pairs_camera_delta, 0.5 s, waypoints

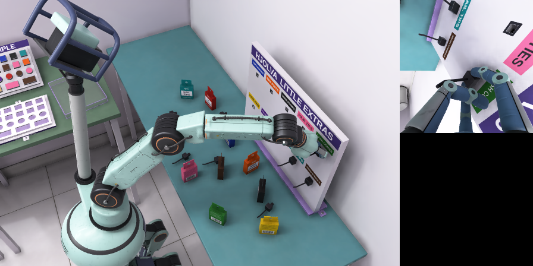R 396 67 1325, 59 32 75, 71 -65 -28, 30, tips 0 28 102, 18 8 147, -19 8 147. Base. Camera 2231, -2 -64 -76

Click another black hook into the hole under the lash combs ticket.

position x=+1 y=-1 z=+0 grip=+14 thumb thumb_x=+0 thumb_y=+0 thumb_z=+0 index index_x=+8 index_y=+10 index_z=-1 middle middle_x=-7 middle_y=+10 middle_z=-2 | base forward=+0 left=+0 turn_left=+0.0
